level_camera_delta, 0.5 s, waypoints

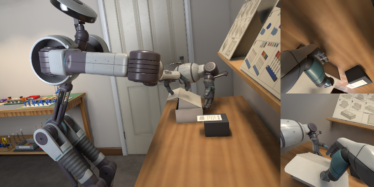R 194 322 1346, 33 89 33, 94 -29 -18, 70, tips 22 12 153, 30 102 155, 6 103 155. L 353 412 1340, -47 18 -87, 7 -97 -24, 69, tips 21 -13 153, 30 -102 155, 6 -103 155. Base. Camera 495, -3 23 97, 99 13 0

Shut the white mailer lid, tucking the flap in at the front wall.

R521522494500500498498t498503500i500500500m499499500 L500500500500500500499t500500500i500500500m500501500 B500500500
